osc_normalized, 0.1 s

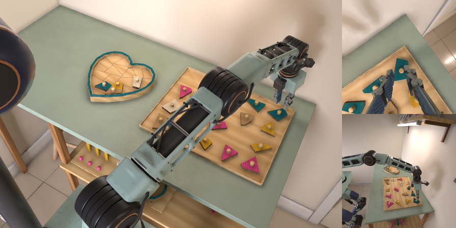R 763 -206 82, 25 -9 -96, -33 -94 0, 27. Base. Camera -196 -251 974, 58 30 -75, 50 -87 4

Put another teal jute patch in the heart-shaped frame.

[-0.001, -0.002, -0.028, 0.000, 0.000, 0.000, 0.62, 0.000, 0.000, 0.000]
